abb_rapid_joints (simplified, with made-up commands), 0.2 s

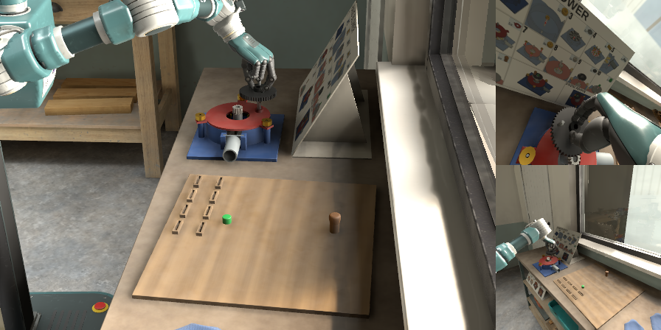R joints 110 -2 -113 77 79 -78 104, 601 124 128, -2 1 -100, 92 -40 -2, 16, tips 15 31 124, 24 61 125, 7 62 125, -10 43 56, -22 41 51. Torso joints 601. Base. Camera 620 -1741 906, -2 88 -47, 100 1 -3
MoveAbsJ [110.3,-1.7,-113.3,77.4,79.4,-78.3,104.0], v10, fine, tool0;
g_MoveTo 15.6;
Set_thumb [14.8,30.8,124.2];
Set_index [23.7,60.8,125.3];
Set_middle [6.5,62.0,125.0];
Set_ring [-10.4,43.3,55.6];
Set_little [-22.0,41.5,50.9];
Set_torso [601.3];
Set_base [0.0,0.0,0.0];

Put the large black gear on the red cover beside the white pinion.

MoveAbsJ [110.4,-1.5,-113.7,78.3,78.2,-77.9,105.6], v20, fine, tool0;
g_MoveTo 1.0;
Set_thumb [15.9,44.5,120.3];
Set_index [22.5,54.6,123.3];
Set_middle [6.2,55.1,122.1];
Set_ring [-10.7,42.9,55.7];
Set_little [-21.4,41.5,51.2];
Set_base [0.1,0.1,0.0];
